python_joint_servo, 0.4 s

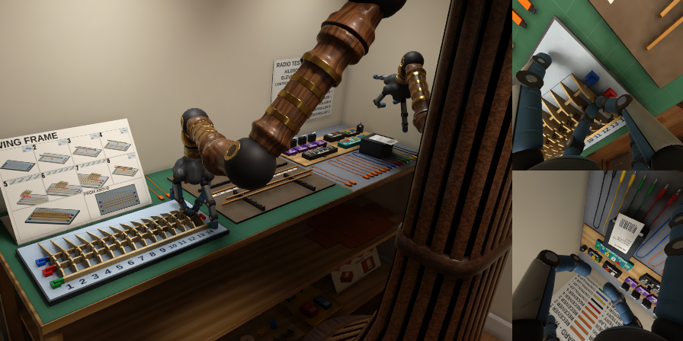R joints 45 -2 -4 125 0 -83 -110, 519 -621 1008, 49 -42 -77, 42 88 -22, 37, tips 0 -29 163, 146 0 157, 0 28 163, -146 0 158. L joints 87 41 -105 102 37 -91 112, 527 404 814, -1 4 -100, -1 -100 -4, 0, tips 0 8 178, 116 0 177, 0 -8 178, -116 0 177. Torso joints 504. Base. Camera -478 1077 1483, 67 -62 -40, -66 -75 5
right.servo_j([0.783, -0.026, -0.061, 2.179, 0.005, -1.452, -1.923])
right.gripper.move(0.037)
right.move_thumb(0.000, -0.029, 0.163)
right.move_index(0.146, 0.000, 0.157)
right.move_middle(0.000, 0.028, 0.163)
right.move_ring(-0.146, 0.000, 0.158)
left.servo_j([1.517, 0.711, -1.835, 1.776, 0.642, -1.581, 1.949])
left.gripper.move(0.000)
left.move_thumb(0.000, 0.008, 0.178)
left.move_index(0.116, 0.000, 0.177)
left.move_middle(0.000, -0.008, 0.178)
left.move_ring(-0.116, 0.000, 0.177)
torso.move(0.504)
base.move(0.000, 0.000, 0.000)

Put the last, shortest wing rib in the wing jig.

left.servo_j([1.512, 0.709, -1.838, 1.766, 0.640, -1.572, 1.950])
left.move_thumb(0.000, -0.021, 0.155)
left.move_middle(0.000, 0.033, 0.141)
